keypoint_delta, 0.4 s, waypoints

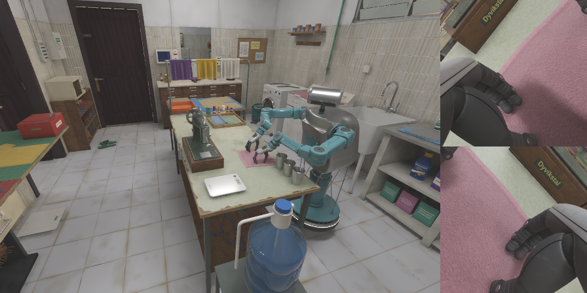R 262 760 1413, -1 100 -1, -93 -2 -38, 40, tips 15 19 124, 21 74 125, 4 74 125. L 294 760 1241, -1 100 0, 100 1 4, 40, tips 15 -19 124, 21 -74 126, 4 -74 125. Base. Camera 1576, 0 46 89, 100 -1 0

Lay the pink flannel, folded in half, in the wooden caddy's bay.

R498504498497498500512500506t500505500i500495500m500495500 L498505500496499498510500499t500495500i500502500m500505500 B500500500
